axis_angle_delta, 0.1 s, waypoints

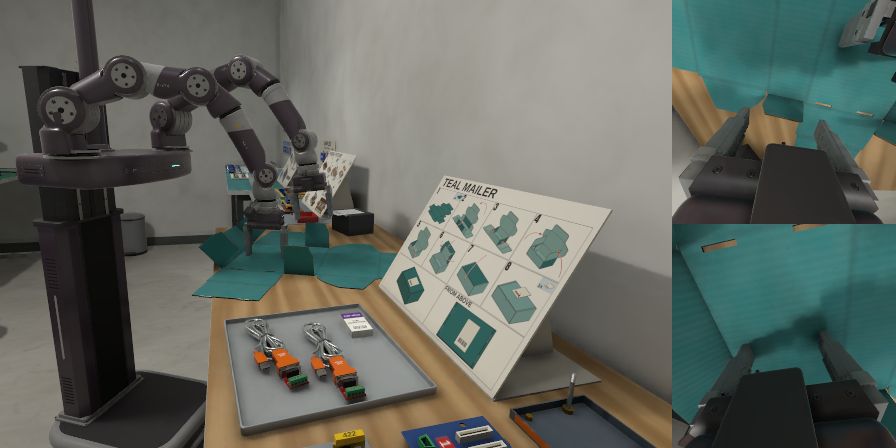R 465 27 15, 0 0 -100, 99 12 0, 93. L 565 163 109, 14 1 -99, -98 -10 -14, 94. Base. Camera 921 -988 355, -23 95 -22, 97 25 3

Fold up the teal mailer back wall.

right position: -0.3 -0.2 -1.3; rotation: -0.40 0.12 0.91 0.3; gripper: 9.4
left position: 0.2 0.1 -0.1; rotation: 0.37 0.93 0.05 0.1
base: 0.0 0.0 0.0
